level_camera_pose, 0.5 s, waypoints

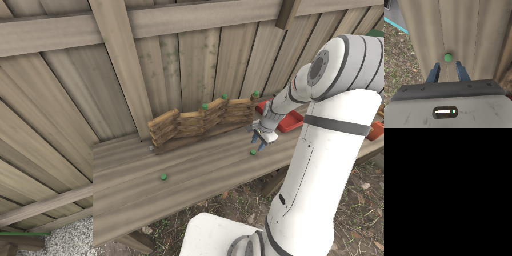R 313 636 463, 0 100 0, -37 0 93, 40. Base. Head 16 48. Camera 713, 0 74 67, 100 0 0
R578659366500600500463500593040 B500500500 E500500

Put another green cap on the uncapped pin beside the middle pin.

R578674366500600500463500593040 E499500
